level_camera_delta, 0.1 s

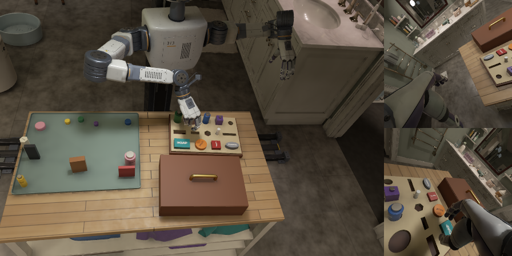R 152 1030 853, 1 100 -4, 63 -4 -78, 41, tips 15 19 124, 23 75 126, 7 75 126, -10 40 65, -21 39 59. L 533 854 1085, 0 100 0, -34 0 94, 96, tips 15 12 123, 21 -106 124, 4 -106 125, -13 -107 122, -28 -104 102. Base. Camera 1153, 12 77 62, 99 -15 0

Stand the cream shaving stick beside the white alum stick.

R442499489501517500500t500500500i500500500m500500500r500500501l500500500 L500500500500500500500 B500500500
